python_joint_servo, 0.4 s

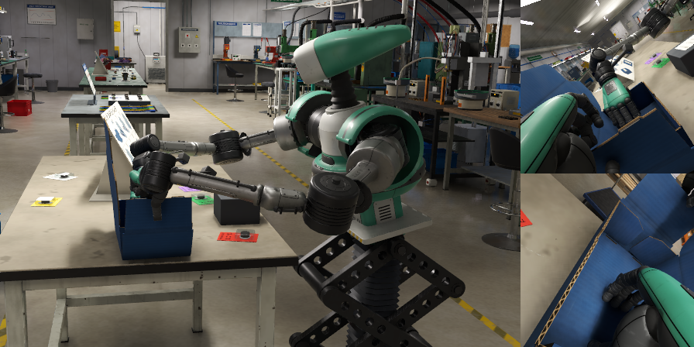R joints 80 33 -64 82 95 -72 -50, 570 -52 17, 4 1 -100, 1 100 1, 52, tips 15 13 124, 21 80 125, 4 80 125, -13 81 121, -28 83 109. L joints 82 49 -59 77 134 -72 -71, 580 141 128, 2 -50 -87, -3 87 -50, 28, tips 16 -17 106, 16 -77 107, 6 -43 74, -10 -41 66, -22 -39 60. Torso joints 155. Base. Camera 705 1524 494, -25 -95 -20, -97 25 3
right.servo_j([1.403, 0.580, -1.118, 1.433, 1.662, -1.258, -0.869])
right.gripper.move(0.052)
right.move_thumb(0.015, 0.013, 0.124)
right.move_index(0.021, 0.080, 0.125)
right.move_middle(0.004, 0.080, 0.125)
right.move_ring(-0.013, 0.081, 0.121)
right.move_little(-0.028, 0.083, 0.109)
left.servo_j([1.423, 0.859, -1.023, 1.341, 2.345, -1.261, -1.232])
left.gripper.move(0.028)
left.move_thumb(0.016, -0.017, 0.106)
left.move_index(0.016, -0.077, 0.107)
left.move_middle(0.006, -0.043, 0.074)
left.move_ring(-0.010, -0.041, 0.066)
left.move_little(-0.022, -0.039, 0.060)
torso.move(0.155)
base.move(0.000, 0.000, 0.000)

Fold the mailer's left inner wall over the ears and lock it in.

right.servo_j([1.390, 0.570, -1.140, 1.416, 1.639, -1.248, -0.874])
right.gripper.move(0.055)
right.move_thumb(0.017, 0.014, 0.124)
right.move_index(0.022, 0.088, 0.126)
right.move_middle(0.005, 0.080, 0.125)
right.move_ring(-0.013, 0.080, 0.121)
right.move_little(-0.027, 0.083, 0.109)
left.servo_j([1.412, 0.871, -1.018, 1.304, 2.336, -1.301, -1.269])
left.move_thumb(0.016, -0.016, 0.106)
left.move_middle(0.006, -0.043, 0.075)
left.move_little(-0.021, -0.038, 0.060)
torso.move(0.154)
